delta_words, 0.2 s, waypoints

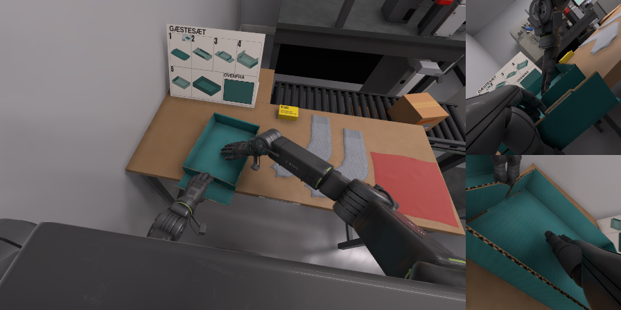R 32 674 376, 7 100 -2, -87 7 48, 25, tips 46 87 62, 22 120 81, 5 129 86, -15 122 81, -33 101 75. L -92 650 254, 17 88 43, -33 47 -82, 59, tips 13 -2 105, 18 -72 105, 3 -73 105, -11 -74 103, -23 -74 91. Base. Head 8 59. Camera 1473, 0 86 52, 100 0 0

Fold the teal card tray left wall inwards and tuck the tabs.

R down 1 tipaway 0 close 1t501500500m502498502r500500500l500500500 L right 2 up 3 away 5 tipnear 4 tipleft 1 close 11t500499500i500512500m500512500r500511500l500513500 B500500500
